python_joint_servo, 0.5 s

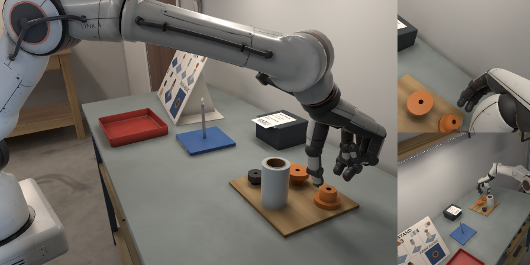R joints 45 37 69 13 53 -61, 651 -468 903, -1 1 -100, 98 -22 -2, 47, tips 22 32 176, 33 100 178, 9 101 177, -14 57 93, -30 55 84. Torso joints 396. Base. Camera 88 -764 1271, 55 73 -41, 78 -62 -6
arm.servo_j([0.788, 0.648, 1.206, 0.223, 0.926, -1.057])
arm.gripper.move(0.047)
arm.move_thumb(0.022, 0.032, 0.176)
arm.move_index(0.033, 0.100, 0.178)
arm.move_middle(0.009, 0.101, 0.177)
arm.move_ring(-0.014, 0.057, 0.093)
arm.move_little(-0.030, 0.055, 0.084)
torso.move(0.396)
base.move(0.000, 0.000, 0.000)

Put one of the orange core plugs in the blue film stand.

arm.servo_j([0.781, 0.661, 1.216, 0.247, 0.875, -1.043])
arm.gripper.move(0.050)
arm.move_thumb(0.022, 0.031, 0.177)
arm.move_index(0.034, 0.102, 0.178)
arm.move_middle(0.009, 0.103, 0.177)
arm.move_ring(-0.014, 0.057, 0.094)
